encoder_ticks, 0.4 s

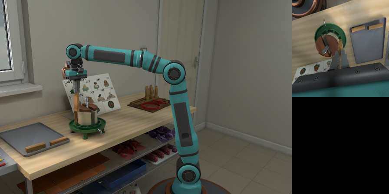R joints -41 7 79 0 93 38, 566 442 279, 0 1 -100, -5 100 1, 6. Base. Camera -733 1117 671, 70 -66 -28, -68 -74 4
1581,2132,2944,2053,3107,2480,6,0,0,2048

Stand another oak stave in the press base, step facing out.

1580,2128,3021,2052,3037,2467,6,0,0,2048
